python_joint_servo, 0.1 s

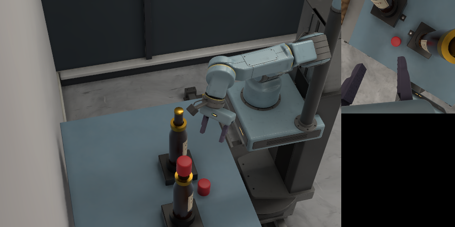R joints 81 -42 88 93 36 82 117, 434 392 263, 31 32 -90, 67 -74 -3, 57. Torso joints 497. Base. Camera 799 1409 1506, -17 -66 -74, -97 24 0
arm.servo_j([1.406, -0.734, 1.530, 1.627, 0.634, 1.433, 2.043])
arm.gripper.move(0.057)
torso.move(0.497)
base.move(0.000, 0.000, 0.000)

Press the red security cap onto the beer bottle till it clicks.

arm.servo_j([1.414, -0.837, 1.548, 1.687, 0.712, 1.387, 2.111])
